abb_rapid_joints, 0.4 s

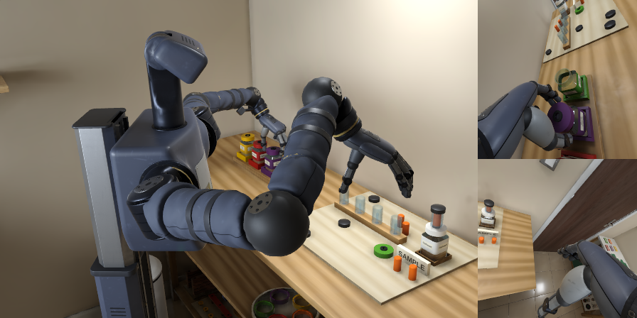R joints 110 45 -76 116 -100 97 -111, 486 -148 390, 0 0 -100, 100 0 0, 96, tips 15 -12 123, 21 106 124, 4 106 125, -13 107 122, -28 104 102. L joints 111 105 -117 50 127 -79 -89, 259 742 116, -1 0 -100, -87 50 1, 62, tips 16 -6 124, 24 -84 125, 7 -84 125, -10 -42 58, -22 -41 52. Torso joints 671. Base. Camera 323 -1098 857, -10 92 -39, 99 9 -5
T_ROB_R: MoveAbsJ [109.8,45.0,-75.7,116.3,-99.9,97.1,-110.8], vmax, fine, tool0;
T_ROB_R: g_MoveTo 96.0;
T_ROB_R: Set_thumb [14.9,-12.0,123.1];
T_ROB_R: Set_index [21.1,105.6,124.2];
T_ROB_R: Set_middle [4.0,106.3,125.3];
T_ROB_R: Set_ring [-12.5,106.7,121.6];
T_ROB_R: Set_little [-28.1,104.4,102.2];
T_ROB_L: MoveAbsJ [111.5,104.9,-117.3,50.4,126.9,-79.3,-89.2], vmax, fine, tool0;
T_ROB_L: g_MoveTo 62.4;
T_ROB_L: Set_thumb [15.6,-6.3,124.3];
T_ROB_L: Set_index [23.7,-83.5,125.2];
T_ROB_L: Set_middle [7.2,-83.9,125.5];
T_ROB_L: Set_ring [-9.8,-41.6,58.0];
T_ROB_L: Set_little [-21.9,-40.6,52.0];
Set_torso [670.9];
Set_base [0.0,0.0,0.0];

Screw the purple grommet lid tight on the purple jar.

T_ROB_R: MoveAbsJ [109.8,45.0,-75.7,116.2,-100.0,97.0,-110.9], vmax, fine, tool0;
T_ROB_L: MoveAbsJ [96.6,118.5,-105.9,78.8,109.0,-47.1,-34.6], vmax, fine, tool0;
T_ROB_L: g_MoveTo 62.1;
T_ROB_L: Set_thumb [14.6,-8.3,124.3];
T_ROB_L: Set_index [23.6,-84.6,125.2];
T_ROB_L: Set_middle [6.5,-85.4,125.5];
T_ROB_L: Set_ring [-9.8,-40.8,63.7];
T_ROB_L: Set_little [-21.5,-39.6,57.7];
